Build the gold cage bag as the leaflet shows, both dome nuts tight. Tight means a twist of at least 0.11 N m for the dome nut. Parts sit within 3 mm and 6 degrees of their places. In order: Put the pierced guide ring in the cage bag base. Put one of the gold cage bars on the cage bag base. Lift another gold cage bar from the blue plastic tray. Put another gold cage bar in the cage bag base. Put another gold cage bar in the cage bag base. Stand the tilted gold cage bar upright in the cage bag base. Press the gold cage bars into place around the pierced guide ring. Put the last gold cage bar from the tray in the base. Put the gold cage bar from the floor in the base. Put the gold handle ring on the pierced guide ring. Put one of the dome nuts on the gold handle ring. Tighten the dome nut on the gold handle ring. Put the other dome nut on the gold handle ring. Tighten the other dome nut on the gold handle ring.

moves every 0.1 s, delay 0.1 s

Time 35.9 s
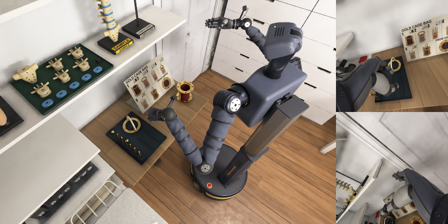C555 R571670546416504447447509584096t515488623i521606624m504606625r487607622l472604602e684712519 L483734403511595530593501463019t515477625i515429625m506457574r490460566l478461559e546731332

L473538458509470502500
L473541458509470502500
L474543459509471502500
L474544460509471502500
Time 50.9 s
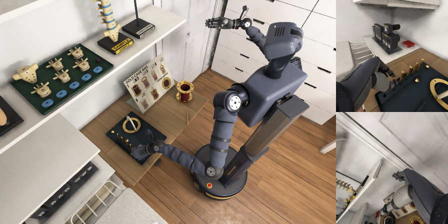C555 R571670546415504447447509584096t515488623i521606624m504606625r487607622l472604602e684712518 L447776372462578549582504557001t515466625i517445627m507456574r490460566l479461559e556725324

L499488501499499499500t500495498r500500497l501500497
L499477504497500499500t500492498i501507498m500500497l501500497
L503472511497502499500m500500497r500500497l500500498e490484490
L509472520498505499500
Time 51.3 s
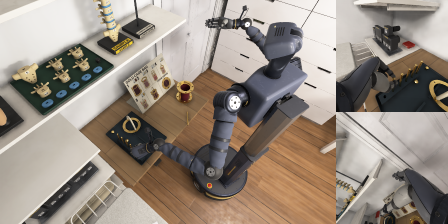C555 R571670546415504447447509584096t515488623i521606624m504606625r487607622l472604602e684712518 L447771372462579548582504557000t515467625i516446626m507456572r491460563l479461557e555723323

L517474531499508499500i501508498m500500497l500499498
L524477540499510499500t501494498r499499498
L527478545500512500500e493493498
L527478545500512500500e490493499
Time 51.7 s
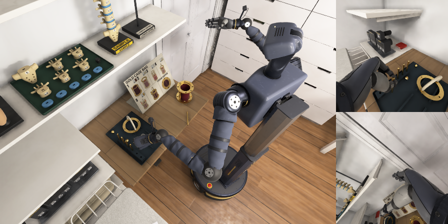C555 R571670546415504447447509584096t515488623i521606624m504606625r487607622l472604602e684712518 L454761385469581549587504549000t514466624i516446626m507456568r490460561l479460555e552719320

L526479544500512500500e487494501
L526480545501512500500e484496503
L527481545501511499500e480498506
L528483546500511499500e477501510
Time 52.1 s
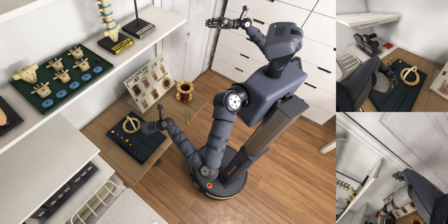C555 R571670546415504447447508584096t515488623i521606624m504606625r487607622l472604602e684712518 L465752405477581554594505533000t514467624i516447626m507456568r490459560l479460554e547717320

L528486547500512500500e474501513
L528489547500513500500e472500515
L528493547500513500500e470501519
L528495548500513500500t502492498i501506498m500500499e468502524
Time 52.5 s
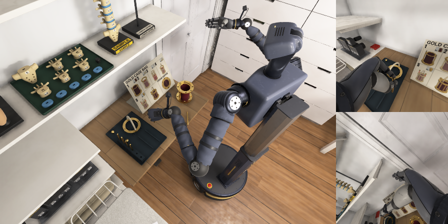C555 R571670546415504447447509584096t515488623i521606624m504606625r487607622l472604602e684712518 L477745425487581557599504516000t514467624i516447626m507456568r490459560l479460554e536717326

L529495548500512499500e468504528
L529495548501512499500e470506533
L529495548501512500500e473510537
L529495548500512500500e479515541
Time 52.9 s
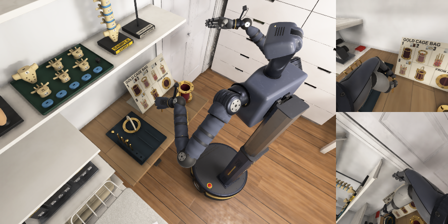C555 R571670546415504447447509584096t515488623i521606624m504606625r487607622l472604602e684712518 L489743446498581559600504499000t515467624i516447626m507456567r490459560l479460554e522719337

L529495548500512500500e486519546
L529496549500512499500e491522548
L529496549500512499500
L529495549501512500500
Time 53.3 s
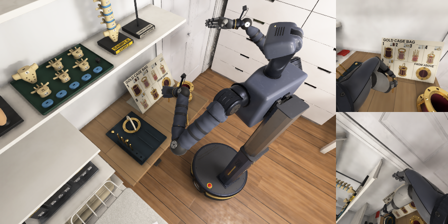C555 R571670546415504447447509584096t515488623i521606624m504606625r487607622l472604602e684712518 L501742467507581558598504482000t515467624i516447626m507456567r490459560l479460554e515727357

L529495549501512500500
L529495548500512500500
L529495548500512500500e503508549
L529495548501512499500e504504548
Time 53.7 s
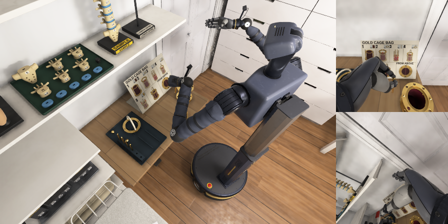C555 R571670546415504447447509584096t515488623i521606624m504606625r487607622l472604602e684712518 L513740488517581556593504465000t515467624i516447626m507456567r490459560l479460554e515735379

L529496548501512499500e507502547
L528496546500511500500e509500546
L525496540500510500500e508498539
L520498532501508500500
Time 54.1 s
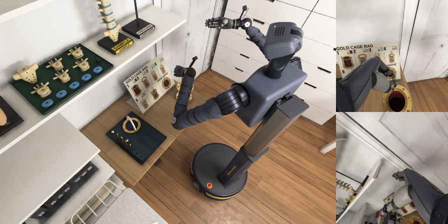C555 R571670546415504447447509584096t515488623i521606624m504606625r487607622l472604602e684712518 L525738509527581552586504449000t515467624i516447626m507456567r490459560l479460554e517736400

L511502518501505500500
L503506506
L500508500
L500508499
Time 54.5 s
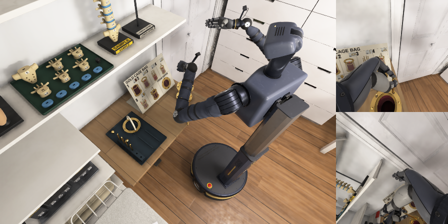C555 R571670546415504447447509584096t515488623i521606624m504606625r487607622l472604602e684712518 L531739518531581550581504442000t515467624i516447626m507456567r490459560l479460554e519735408

L500505499
hold
hold
hold
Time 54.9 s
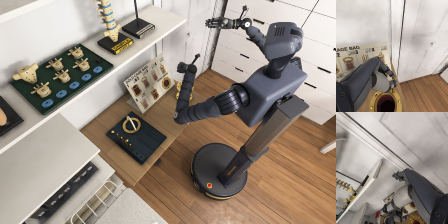C555 R571670546415504447447509584096t515488623i521606624m504606625r487607622l472604602e684712518 L531741518531581550582504442000t515467624i516447626m507456567r490459560l479460554e520736407

hold
hold
L498501501501500498500
L496501502502500496500
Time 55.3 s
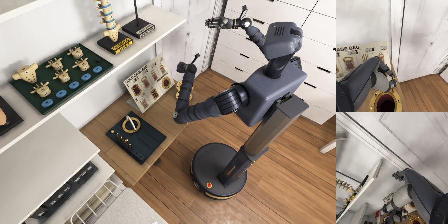C555 R571670546415504447447509584096t515488623i521606624m504606625r487607622l472604602e684712518 L531741518531581550582504442000t515467624i516447626m507456567r490459560l479460554e519736407

hold
hold
hold
hold
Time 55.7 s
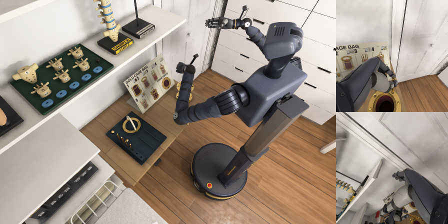C555 R571670546415504447447509584096t515488623i521606624m504606625r487607622l472604602e684712518 L530741518534579551582502442000t515467624i516447626m507456567r490459560l479460554e519736406

L501504500501500500500t503493498i501505498
L502507500m500500501
L502509500t502494499i501505499r500500501l500500501
L501510500m500500502
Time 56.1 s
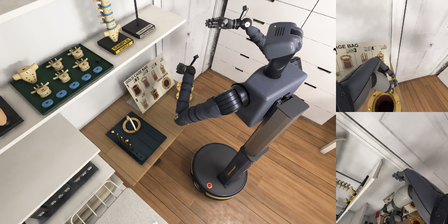C555 R571670546415504447447509584096t515488623i521606624m504606625r487607622l472604602e684712518 L530743518534578552582503442000t516466624i516446626m507456567r490459560l479460554e520737405

L500516500t500495499
L500523500r500500501
L500532500t498499500i500503499l501500501
L501538499m500500501e507507489
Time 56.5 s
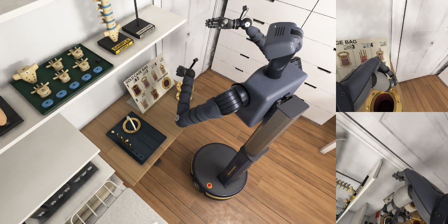C555 R571670546415504447447508584096t515488623i521606624m504606625r487607622l472604602e684712518 L530751519534578552582503442000t517463624i517450625m507456569r490459561l478460555e522739403

L500533499e505506491
L500524500t499498499e505505494
L500517500t500498499
L500513500
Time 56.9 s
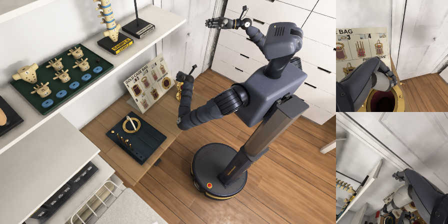C555 R571670546415504447447509584096t515488623i521606624m504606625r487607622l472604602e684712518 L530764519534578552582503442000t515463624i517450625m507456570r490459562l479460556e525742400

L500508499t500498500
hold
hold
Lr500500501
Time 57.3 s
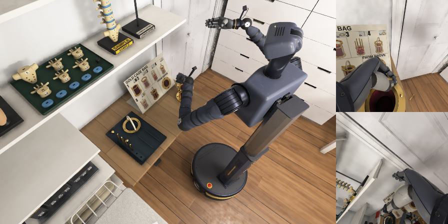C555 R571670546415504447447509584096t515488623i521606624m504606625r487607622l472604602e684712518 L530767518534578552582503442000t516463624i517450625m507456570r490459562l479460556e526743399

hold
hold
Lt500502500i500497501m500500502r500500501l500501501
Lt500509500i499487501m500500503r500500502l500500502
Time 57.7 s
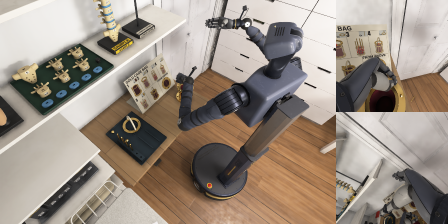C555 R571670546415504447447509584096t515488623i521606624m504606625r487607622l472604602e684712518 L530767518534578552582503442000t516463624i517450625m507456570r490459562l479460556e526743399

Lt500513500i498478501m500500504r500501503l500500502
Lt499512500i498483499r500500502l500500502
Lr500500502
Lt500503500
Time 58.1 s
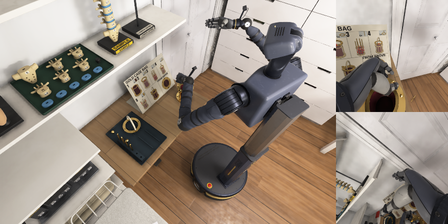C555 R571670546415504447447509584096t515488623i521606624m504606625r487607622l472604602e684712518 L530767518534578552582503442017t515475624i515431626m507456574r490460565l478460559e526743399

Li500499500
L500499499l501501501
L496492494500499500500
L491485486500496500500
L481485470500493500500
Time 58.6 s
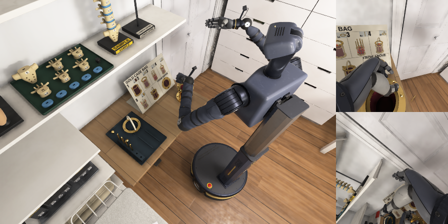C555 R571670546415504447447509584096t515488623i521606624m504606625r487607622l472604602e684712518 L530765517533578552582503443019t515477624i515430625m507456574r490460566l479461560e525742398

L472490456500489500500
L467493448500487500500e490494452
L467493446500487500500
L466494446500488500500
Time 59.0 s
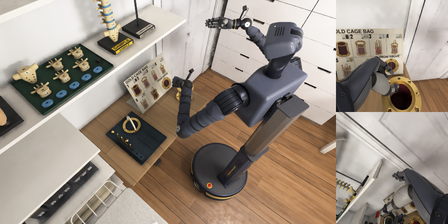C555 R571670546416504447447509584096t515488623i521606624m504606625r487607622l472604602e684712518 L519760501525578557589503455019t515477624i515430625m507456574r490460566l479461560e523741383

L466495447500489500500
L466497447500487501500e495480450
L466498446500486500500e498479452
L466500446500486500500e501477453
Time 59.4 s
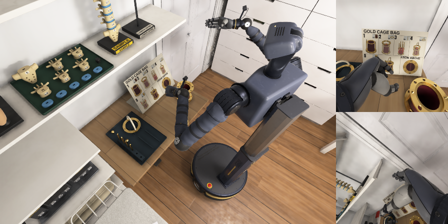C555 R571670546416504447447509584096t515488623i521606624m504606625r487607622l472604602e684712518 L505758478514578560596504472019t515477624i515430625m507456574r490460566l479461560e520735361

L466500446500486500500e504475455
L466500446500486500500e507474457
L466501446500486500500e511475460
L466501446499486501500
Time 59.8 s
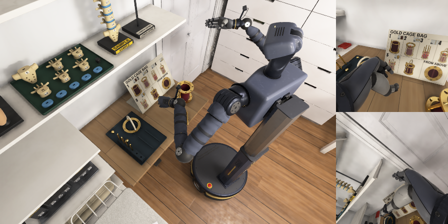C555 R571670546416504447447508584096t515488623i521606624m504606625r487607622l472604602e684712518 L491757454502578562600503492019t515477624i515430625m507456574r490460566l479461560e522724342

L466501446499487501500
L466501446500487500500
L465501446500486500500e523487475
L465502446500485500500e522490480
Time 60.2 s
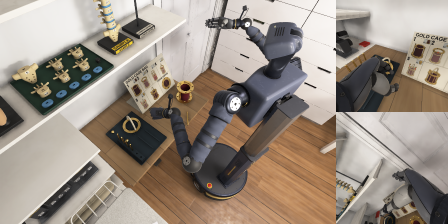C555 R571670546416504447447508584096t515488623i521606624m504606625r487607622l472604602e684712518 L477758431490578562599504511019t515477624i515430625m507456574r490460566l479461560e531716327

L466505447500485500500e521494484
L467509448500486501500e520497488
L467512448499487501500e517498491
L467516448499487500500e514501495
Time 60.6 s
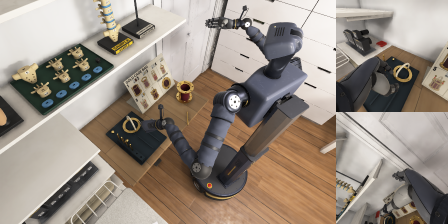C555 R571670546415504447447509584096t515488623i521606624m504606625r487607622l472604602e684712518 L462760408478578559595504531019t515477624i515430625m507456574r490460566l479461560e540712320

L468518449500487500500e510504498
L469518452500487500500e507506500
L472517455500488500500e504507502
L478513465500490501500e502506503
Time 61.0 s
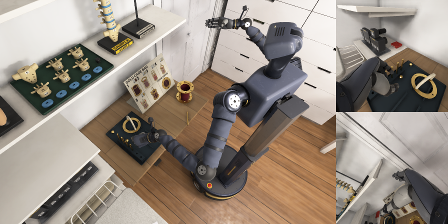C555 R571670546415504447447509584096t515488623i521606624m504606625r487607622l472604602e684712518 L449767386468578553588503548019t515477624i515430625m507456574r490460566l479461560e544713319

L485509476499493501500
L493504489
L498501497500499500500
hold
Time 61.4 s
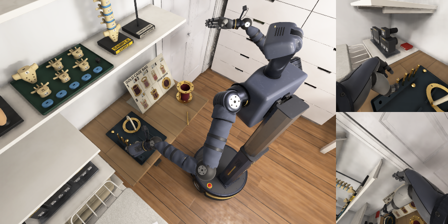C555 R571670546415504447447508584096t515488623i521606624m504606625r487607622l472604602e684712518 L442771375462578549582504557019t515477624i515430625m507456574r490460566l479461560e544714320

hold
L498506504t500496500i500504500
L496511507t500495500
L494513508t500495500i500505500
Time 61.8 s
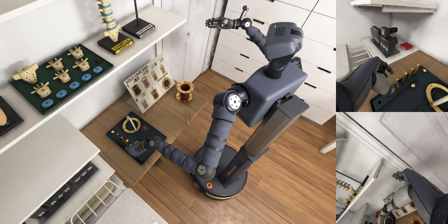C555 R571670546415504447447508584096t515488623i521606624m504606625r487607622l472604602e684712518 L441773376462578549582504557017t515475624i515431625m507456574r490460566l479461560e544715320

L495511508t500496500i500505500
L497507505t500496500i500505500
Lt499496500i500505500
Lt500496500i501505500
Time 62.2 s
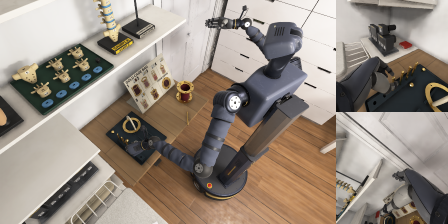C555 R571670546415504447447509584096t515488623i521606624m504606625r487607622l472604602e684712518 L439777378462578549582504557008t515470624i515437625m507456574r490460566l479461560e542719324

Lt500496500i501505500
Lt500496500i501505500
Lt500496500i500505500
Lt500498500
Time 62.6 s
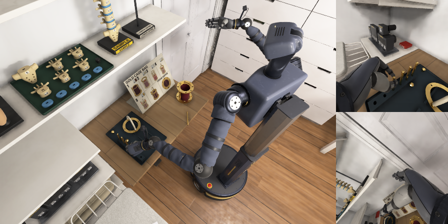C555 R571670546415504447447508584096t515488623i521606624m504606625r487607622l472604602e684712518 L439776378462578549582504557001t515466624i516443626m507456574r490460566l479461560e542719324

Lt500496498i500504498m500500499r500500499l500500499
Lt500495498i501505498m500500497r500500497l500500498
L500498500t500493498i501506498l500500497
L499488501499500500500m500500497r500500497
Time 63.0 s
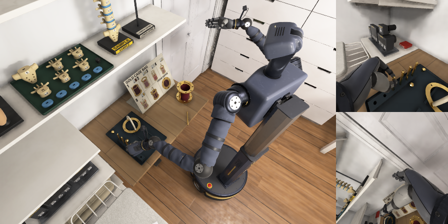C555 R571670546415504447447509584096t515488623i521606624m504606625r487607622l472604602e684712518 L439776378462578549582504557000t515465624i516444625m507456572r490460565l479461558e542719324

L499477504497500499500m500500497r500500497l501500497e490483493
L503473513497502498500t501494499m500500497l501499498
L509476523498505498500
L516482535499509499500m500500498r500499498l500499499
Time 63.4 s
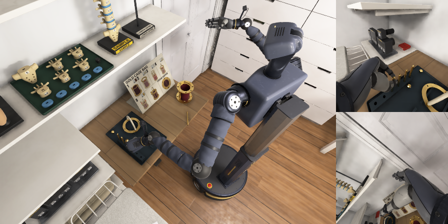C555 R571670546415504447447508584096t515488623i521606624m504606625r487607622l472604602e684712518 L440768382464580548583504555000t515465624i516444626m507456569r490460561l479461555e539714322

L522487544499511500500e490494502
L526489548500512500500e489496504
L527489548500512500500e488498506
L528490547500512500500e487499507
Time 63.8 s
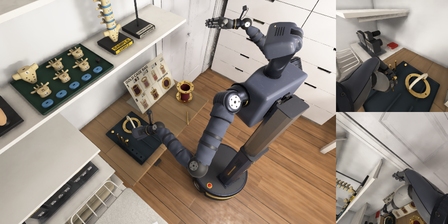C555 R571670546415504447447509584096t515488623i521606624m504606625r487607622l472604602e684712518 L450762401472581552591505541000t515465625i516444626m507456567r490459560l479460554e535711322

L529489546500513500500e485498508
L531490545501514499500e485498509
L532489545501514499500e483497511
L533489544500513500500e481497513
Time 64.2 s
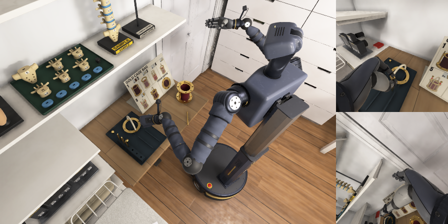C555 R571670546415504447447509584096t515488623i521606624m504606625r487607622l472604602e684712518 L462758421483581556597504524000t515465625i516444626m507456567r490459560l479460554e529711326

L533489543500513500500e479498516
L534489543500513500500e479500518
L535489542500513500500e479501521
L537489541500513500500e481504523
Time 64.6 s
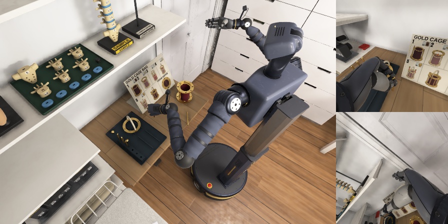C555 R571670546415504447447509584096t515488623i521606624m504606625r487607622l472604602e684712518 L477753440493581558600505505000t515465625i516444626m507456567r490459560l479460554e520711332

L538490539500513499500e484508525
L540489538501513499500e488513527
L541489537501513499500e492519529
L541489537500513500500e496523532
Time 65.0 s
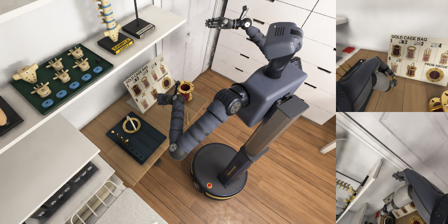C555 R571670546415504447447509584096t515488623i521606624m504606625r487607622l472604602e684712518 L493749457504581559599504486000t515465625i516444626m507456567r490459560l479460554e513714343

L542489536500513500500e498524536
L542489536500513500500e499523538
L543489534500514499500
L544489533501513499500
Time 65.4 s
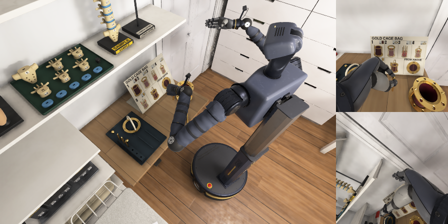C555 R571670546415504447447509584096t515488623i521606624m504606625r487607622l472604602e684712518 L511744473515581556595504468000t515465625i516444626m507456567r490459560l479460554e511725358

L545490532501512500500
L546489531500512500500
L546489529500512500500e508513544
L540491525500511500500e507509537
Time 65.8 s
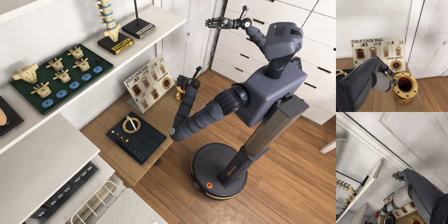C555 R571670546415504447447509584096t515488623i521606624m504606625r487607622l472604602e684712518 L530740487525581553587504451000t515465625i516444626m507456567r490459560l479460554e514734377

L531494519500509500500e507506529
L518500510e505505514
L507506503
L501508500
